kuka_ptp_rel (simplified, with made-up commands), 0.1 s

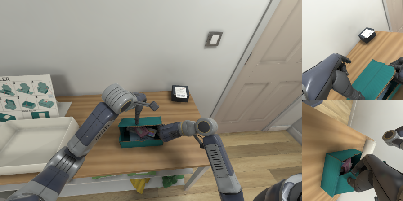R joints 63 16 -65 110 59 -81 -129, 464 -94 111, 79 27 -55, -46 86 -24, 0, tips 16 36 123, 17 50 125, 6 45 63, -10 43 56, -22 41 51. L joints 10 50 -49 104 23 -96 31, 502 -1 214, 8 -3 -100, -93 36 -9, 72, tips 15 12 123, 15 -106 124, 6 -44 74, -10 -40 66, -21 -39 60. Torso joints 588. Base. Camera 115 -8 653, 72 -7 -69, -10 -99 0

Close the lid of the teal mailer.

L: PTP_REL {A1 0.07, A2 -0.31, A3 -0.18, A4 0.21, A5 -0.22, A6 0.06, A7 0.07}
L: GRIP(72.3)
